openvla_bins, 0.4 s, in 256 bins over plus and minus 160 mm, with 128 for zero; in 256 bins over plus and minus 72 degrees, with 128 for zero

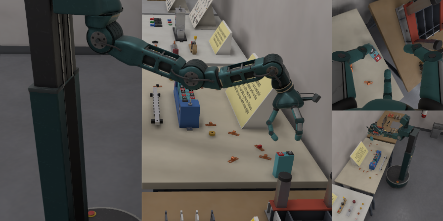R 412 85 1415, 6 100 -3, -76 3 -65, 79, tips 0 -48 152, 42 24 152, -41 24 152. Base. Camera 856, 3 -90 -44

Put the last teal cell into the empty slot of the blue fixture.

128 148 137 128 128 128 138 128 128 128 128 128 128 128 128 128 128 128 128
